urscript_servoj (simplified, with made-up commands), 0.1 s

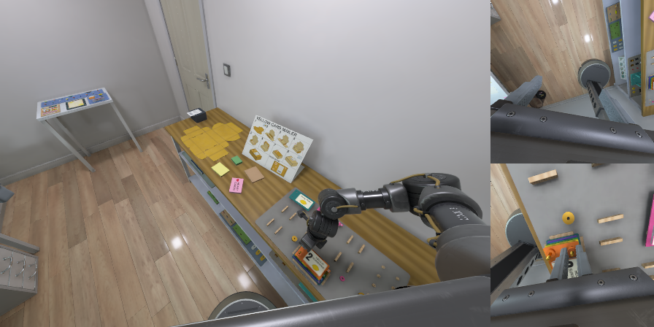R joints 59 47 -106 114 -61 -34 -63, 334 -301 77, 0 0 -100, 55 -83 0, 16. L joints -1 134 11 122 -70 41 134, 349 468 570, 0 0 -100, 0 -100 0, 110. Torso joints 925. Base. Head -7 46. Camera 130 -10 822, 69 -9 -72, -12 -99 0
right: servoj([1.0348, 0.8251, -1.8473, 1.9891, -1.0618, -0.5924, -1.0954])
right: rq_move(219)
left: servoj([-0.0142, 2.3327, 0.1997, 2.1232, -1.2303, 0.7154, 2.3376])
left: rq_move(0)
set_torso([0.925])
set_base([0.000, 0.000, 0.0000])
set_head([-0.1238, 0.8015])

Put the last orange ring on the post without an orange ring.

right: servoj([1.0238, 0.8229, -1.8474, 1.9736, -1.0463, -0.5950, -1.1139])
right: rq_move(230)
set_base([0.000, 0.000, -0.0002])
